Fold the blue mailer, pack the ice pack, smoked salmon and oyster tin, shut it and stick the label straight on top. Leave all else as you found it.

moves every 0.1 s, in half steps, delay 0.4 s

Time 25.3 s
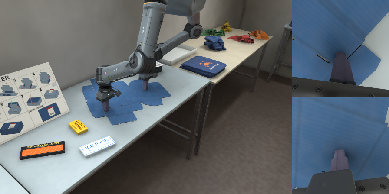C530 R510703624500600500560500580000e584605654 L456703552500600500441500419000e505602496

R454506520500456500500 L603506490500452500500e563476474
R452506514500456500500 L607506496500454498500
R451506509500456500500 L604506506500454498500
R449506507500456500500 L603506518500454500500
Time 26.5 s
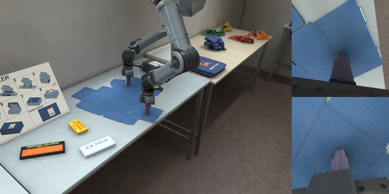C530 R480703633500600500463500593000e549603662 L515703551500600500543500410000e548592488

R462506472500456500500 L557506580500456500500e540504588
R468506473500456500500 L549506579500460500500
R506500501500516502500 L497500494500498500510
L498498496500498500505
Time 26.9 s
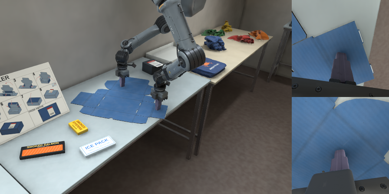C530 R470703630500600500434500575000e536600659 L532703565500600500571500429000e556593500

L508500505
hold
hold
R504476500500496498500 L496472500500504500500
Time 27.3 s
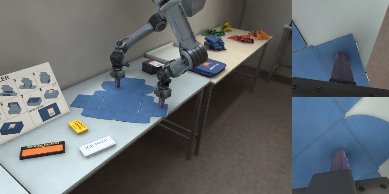C530 R464702626499600500423500563000e529598657 L535703569500600500577500437000e559593505

R506454501500488498500 L484448498500508500500
R510460501500468500500 L448452495500526500500
R522476500500450500500 L410468491500544500500
R526488498500440500500 L384484491500554500500
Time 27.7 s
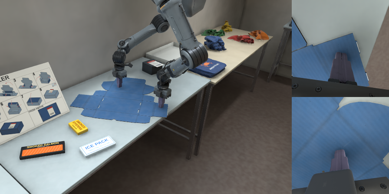C530 R467703628500600500426500568000e531599658 L535703570500600500577500437000e559593505

R528498499498438500500 L377500488498558500500
R532504501498438498500 L375508488498558500500
R532506501500438498500 L377512488500558500500
R530508499500438500500 L375512488500560500500
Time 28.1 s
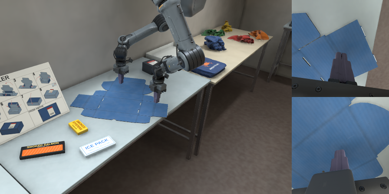C530 R470694628500600500413500549000e534598663 L524693568500600500564500423000e552594498

R530506497500438500500 L377510488500558500500
R530506499500438500500 L374506490500558500500
R530504499498438500500 L377504488500558500500e434524536
R532504499500438500500 L379502488500558500500e424520535
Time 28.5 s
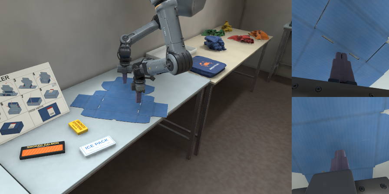C530 R477695628500600500400500502000e535596670 L497694566500600499524499403000e541599498

R530502499500438500500 L387502489500554498500e420516535
R532502499500438498500 L404500491500544498500
R530500501500444500500 L428498493500534500500
R520500498498466500500 L464500497500518500500
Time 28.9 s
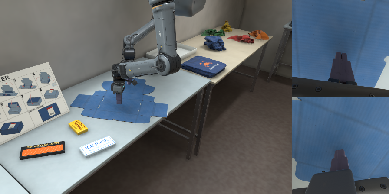C530 R484696628500600500411500455000e534593675 L469696563499600499478499402000e529605506

L490502499
hold
R498500500500500500500
hold
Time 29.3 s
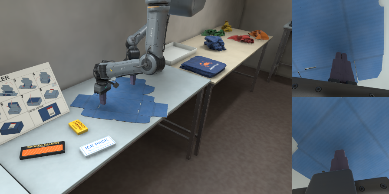C530 R490696627500600500440500420000e533590680 L447695560500600499446499416000e513607512

R500504500 L502504500
R502520498 L504520500
R504536498 L504536500
R504534498 L502534498
R502522500 L500522498
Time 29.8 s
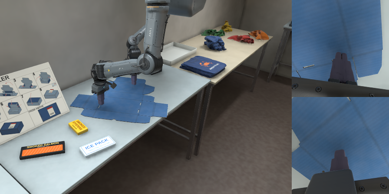C530 R491696627500600500445500417000e533590680 L446696560500600500444500417000e512607512

L498510500
hold
hold
R499506512500492500500 L520502498500492500500
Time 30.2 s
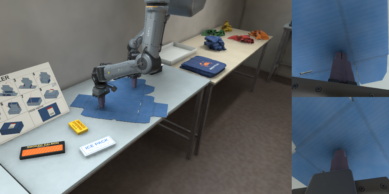C530 R492702627500600500444500417000e533591678 L447702560500600499444500417000e509607512

R498506524500482500500 L540502498500484500500
R497506534502476500500 L553502497500480500500
R494506538502474500500 L557504497500476500500
R495506536500474498500 L559504496500474500500
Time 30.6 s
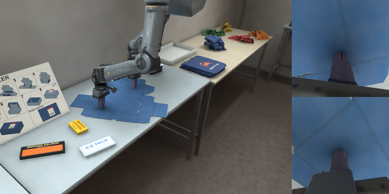C530 R492703627500600500444500417000e533591677 L447703560500600499444500417000e509607512

R493506533500474500500 L560504498500476500500
R493506531502474500500 L562504498500476500500
R491506529502474500500 L562504502500476500500
R488506523500474500500 L560504502500476500500
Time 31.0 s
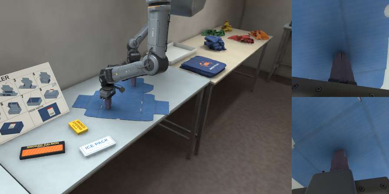C530 R490703633500600499461499408000e531589680 L458703559500600500460500408000e518607509

R486506521500476500500 L560504504500476498500
R484506519502474500500 L558504504500474498500
R482506518502474500500 L560504506500474500500
R483506514500474500500 L562504506498476500500
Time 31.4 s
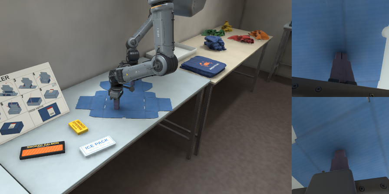C530 R488703638500600499480499402000e529586682 L470703559499600500478500402000e528605505

R483506512500474500500 L560504508500476500500
R479506508500474500500 L557504509500474500500
R480506504500474500500 L559504512500474500500
R478506500500474500500 L557504513500472500500
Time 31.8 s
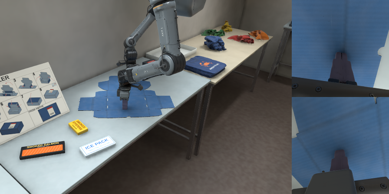C530 R485703641500600500500500400000e525584682 L483703560499600500498500400000e536603504

R478506498500474500500 L557504513500472500500
R478506496500476500500 L555504517500472500500
R476506494500474500500 L556504519500472498500e519496510
R475506490500474500500 L546504518500474500500e517496514
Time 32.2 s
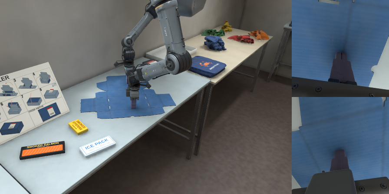C530 R481703642500600500520500402000e521582681 L494703563499600500518500402000e542601503

R477506488500476500500 L541504516500478500500e519496516
R487506491500486500500 L527504511500486500500
R496502496 L512500503
R500482498 L502482500
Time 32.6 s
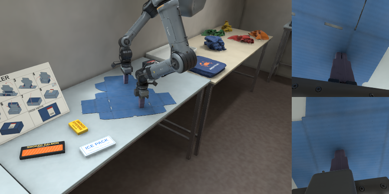C530 R476703642500600500538500408000e516580677 L506703567500600500539500408000e547599504

R502460498 L498458502
R500450502 L496450502
R500456500 L498456500
R500474498 L500476498
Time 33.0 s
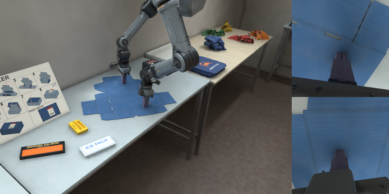C530 R474702641500600500546500411000e513579674 L511702569500600500546500411000e550598506

hold
L500500502
R500502500
R500502500 L494500499500502500500
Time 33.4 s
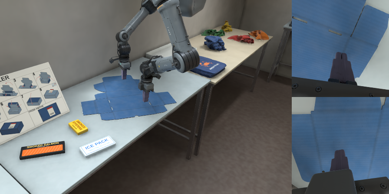C530 R473693640500600500546500411000e514575681 L511692569500600500546500411000e550597501

R505506494 L471504489500512500500
R509512489 L443506483500522500500
R512514483 L418506474500532500500
R511514485 L404508471500538500500
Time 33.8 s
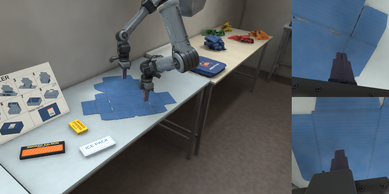C530 R473692641500600500546500411000e513574681 L511692569500600500546500411000e549597501

R511516485 L397508468500540500500
R511518487 L397508468500542500500
R507520489 L402508471500540500500
R503520494 L412512474500534500500
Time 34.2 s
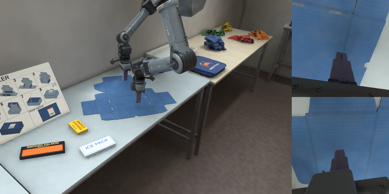C530 R476695638500600500546500411000e514576680 L497693564499600500528500404000e547598500

R502518498 L439526482500524500500
R502516500 L471538493500512500500
R502516500 L492534497
R500514500 L498522498
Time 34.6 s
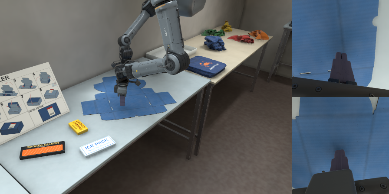C530 R478699635500600500546500411000e514578677 L475695557500600500497500400000e540602505

R500510500
L500502500500500500500
R500504500
hold
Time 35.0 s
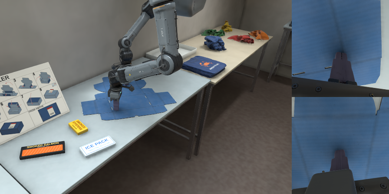C530 R478703635500600500546500411000e515580675 L469702555500600500489500401000e534605508

L504500500
L524502498500494500500
L549502497500486500500
L571502497500480500500
L584502500500476500500
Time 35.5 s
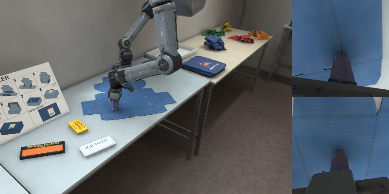C530 R478703635500600500546500411000e515581674 L468703555500600500489500401000e533605509

L588504504500476500500
L591504511500476500500
L591504515500476500500e533482487
L592504521500476500500e531484493
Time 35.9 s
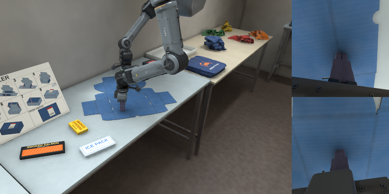C530 R478703635500600500546500411000e515581674 L480703555499600500501500400000e539602506

L588504526500474500500e530488503
L587504532500474498500
L583504538500476498500
L582504542500476500500
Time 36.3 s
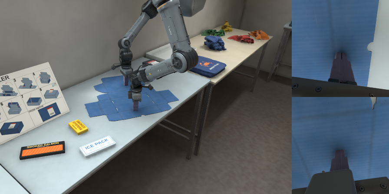C530 R477703635500600500546500411000e515581674 L499703558499600500519500402000e549598503

L580504546500476500500
L572504547500476500500
L562504544500478500500
L547504537500484500500
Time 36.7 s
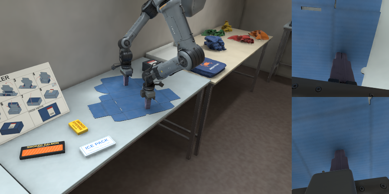C530 R477703635500600500546500411000e515581674 L517703565500600500538500408000e555595505

L526504523500492500500
R502500500 L507500509
R500480500 L500480502
R500458500 L500458502
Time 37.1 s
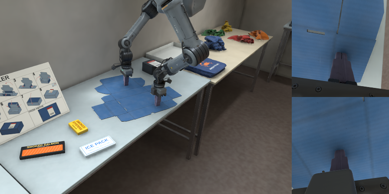C530 R478703635500600500546500411000e515581674 L531703575499600500554500416000e562594513

R498450502 L498452500e504492480
R500458500 L498458500e500496482
R498474500 L500474498
L500492500
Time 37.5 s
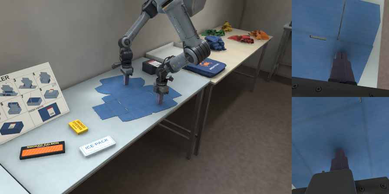C530 R478700635500600500546500411000e515580675 L533700577499600500555500417000e563593516

hold
hold
hold
hold
